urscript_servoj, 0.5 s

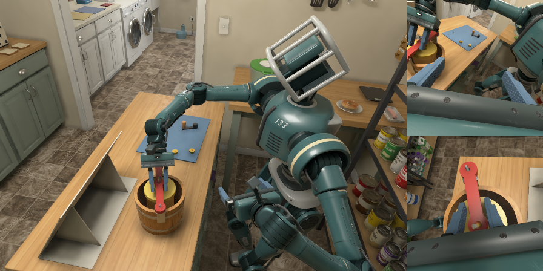R joints 89 10 -88 67 -68 59 -38, 542 109 1054, 1 63 -78, 100 -3 -1, 34. L joints 0 64 31 119 -41 87 -43, 313 262 1192, 6 -93 -35, -99 -9 8, 110. Torso joints 439. Base. Camera 553 764 1772, -18 -78 -60, -98 18 6
servoj([1.5558, 0.1726, -1.5406, 1.1655, -1.1904, 1.0256, -0.6590]) # right
rq_move(176) # right
servoj([-0.0081, 1.1162, 0.5338, 2.0814, -0.7173, 1.5161, -0.7465]) # left
rq_move(0) # left
set_torso([0.439])
set_base([0.000, 0.000, 0.0000])

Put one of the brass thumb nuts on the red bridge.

servoj([1.5707, 0.1714, -1.5368, 1.1640, -1.1837, 1.0401, -0.6475]) # right
rq_move(148) # right
set_base([0.000, 0.000, -0.0001])
